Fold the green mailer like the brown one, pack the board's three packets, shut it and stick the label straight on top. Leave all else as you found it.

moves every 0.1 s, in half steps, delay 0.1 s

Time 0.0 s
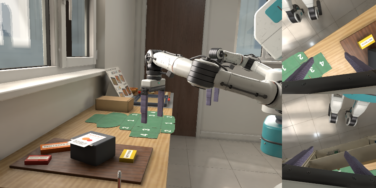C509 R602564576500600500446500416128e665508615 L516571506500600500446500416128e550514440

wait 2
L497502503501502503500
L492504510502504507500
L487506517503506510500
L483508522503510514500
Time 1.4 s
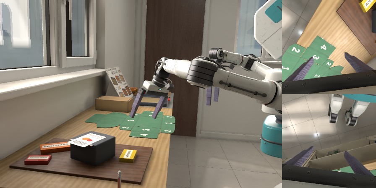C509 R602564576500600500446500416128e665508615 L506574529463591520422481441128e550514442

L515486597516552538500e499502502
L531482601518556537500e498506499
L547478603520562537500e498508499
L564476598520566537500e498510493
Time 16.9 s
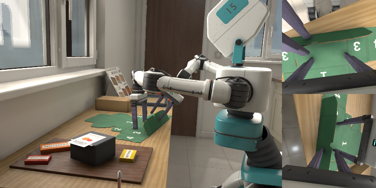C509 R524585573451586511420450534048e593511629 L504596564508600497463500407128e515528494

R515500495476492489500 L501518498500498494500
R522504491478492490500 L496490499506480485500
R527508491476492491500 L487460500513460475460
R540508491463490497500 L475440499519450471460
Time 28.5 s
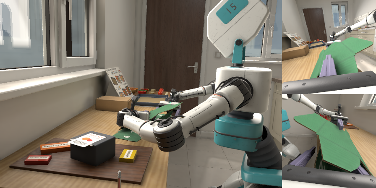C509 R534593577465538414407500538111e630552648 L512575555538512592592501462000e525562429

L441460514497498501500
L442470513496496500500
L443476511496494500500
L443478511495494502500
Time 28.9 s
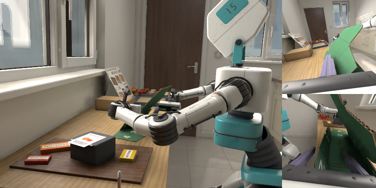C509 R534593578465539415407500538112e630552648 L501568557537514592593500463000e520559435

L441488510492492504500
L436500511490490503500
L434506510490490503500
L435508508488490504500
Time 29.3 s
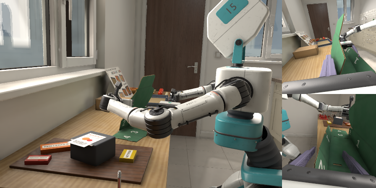C509 R534593577465539415407500538112e630552648 L488565559532519593595500468000e517555441

L439518503486490503500
L441528497486490503500
L442534496484490503500
L441534491482490504500
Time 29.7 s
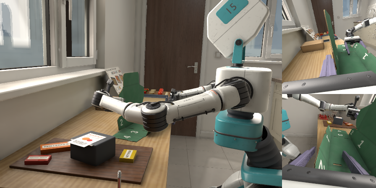C509 R534593577465539415407500538112e630552648 L475568560525529593597500474000e514552447

L443538459470492506500
L449544425458492510500e492450488
L473556411452492510500e501452464
L502570420450492509500e505462457
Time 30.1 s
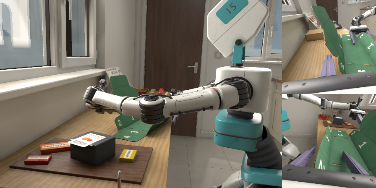C509 R534593577465539415407500538112e630552648 L463576551517549585598500480000e512545449

L523572455455494507500
L530560488466496506500
L520538503480498503500
L506514502
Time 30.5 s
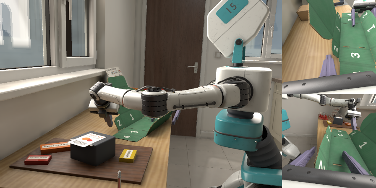C509 R534593577465539415407501538112e630552647 L467590540510574566599500485000e513539442

hold
L497502501500500500500
hold
L497502503
L489502513500504500500
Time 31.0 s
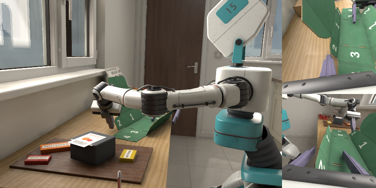C509 R534593577465539415407500538112e630552647 L468591540509577564599500486000e513539443

R508534501 L481504523500506500500
L490510528
L506512524
L542506501
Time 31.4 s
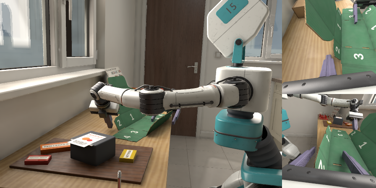C509 R534593578465539415407500538112e630552647 L466592545511577563599500483000e511539448

R508534501503500482500 L570496479
L569488474
L554482488
L546478502
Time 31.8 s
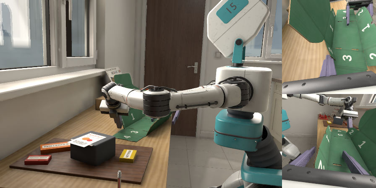C509 R534593577466539415407501538112e630552647 L479591541510577563599501483000e515539438

L548476514
L548480531
L543488544
L532494550501502498500e487488529
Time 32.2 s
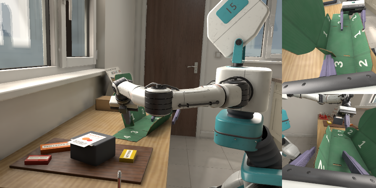C509 R534593577466539415407501538112e630552647 L489586546510577563599501483000e516536435

L522500551
L511506545
L501510537
L497510525
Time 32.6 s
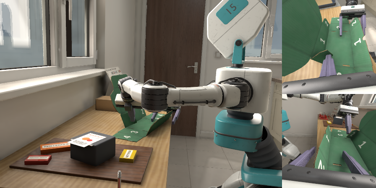C509 R534593578465539415407501538112e630552648 L494586555511577563598501483000e513535442

L498502512
L492472482500504500500
L490442452500508500500
L494436430500510500500
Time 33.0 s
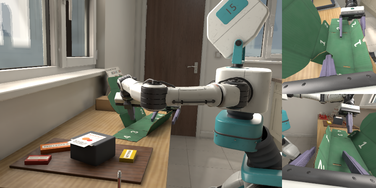C509 R534593578465539415407501538112e630552648 L493582554512577563598501481000e512534443

L506448421501510498500
L522474417501510498500
L536500413498512499500
L543514412498512499500
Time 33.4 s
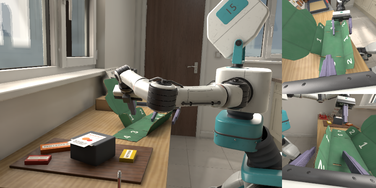C509 R534593578465539415407501538112e630552648 L496573537517576563596501474000e518532431

L545518414498510499500
L551526421499510497500
L555538433499512497500
L558556464499512497500e535504462
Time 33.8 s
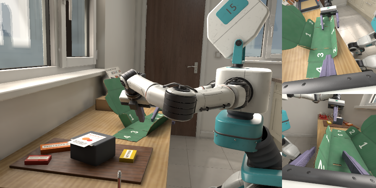C509 R534593578465539415407501538112e630552648 L507577518521576561594501466000e528534415

L559570496498510499500e517504483
L552568526500508500500
L540554542500506500500
L496528545
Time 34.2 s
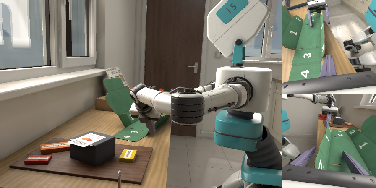C509 R534593577466539415407501538112e630552647 L519590519525576559592501460000e533536410

L453504540
L443488534
L452480531
L462478539
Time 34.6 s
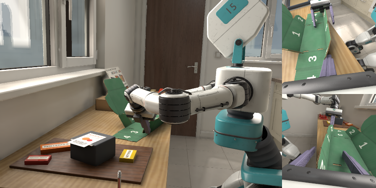C509 R534593577465539415407501538112e630552647 L512591527526577559591500459000e526537418

L469478550
L485484558
L498490563e471488549
Re492496499 L509496557e478490541
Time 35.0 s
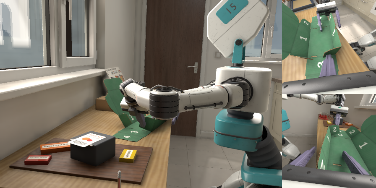C509 R534593577465539415407501538112e630552647 L507586538526577559591500459000e519537428

L517500547
L520504537
L522510527
L518508520
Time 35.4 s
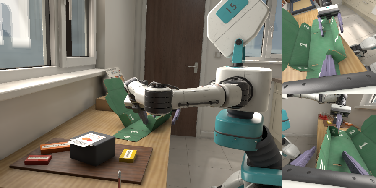C509 R534593577466539415407501538112e630551648 L511586547526577559591501459000e515536435

L512502509498500499500
L498482489487500501500
L485462471475502505500
L478452466469502508500
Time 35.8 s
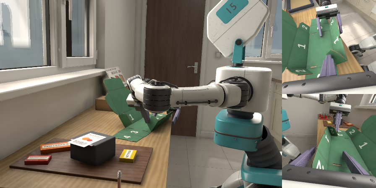C509 R534593577465539415407501538112e630552648 L512584547525581554591499459000e515534437

L476454468467502507540
L469460476467502507540
L460466487467502507540
L449474498467502509540
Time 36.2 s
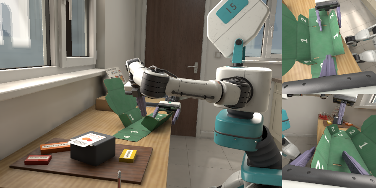C509 R534593577465539415407501538112e630552648 L507574540520592533591495459003e513524445

L442480506467502509540
L438482513467502509540
L441486516471502509540
L462492511483500506540
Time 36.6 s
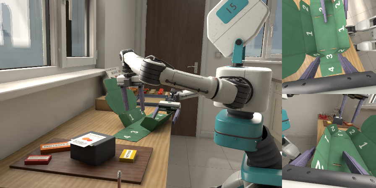C509 R534593578465539415407501538112e630552648 L495569542515598509591490459085e511516464

L484500503492500504534
L496502500499500502500
hold
L499506504
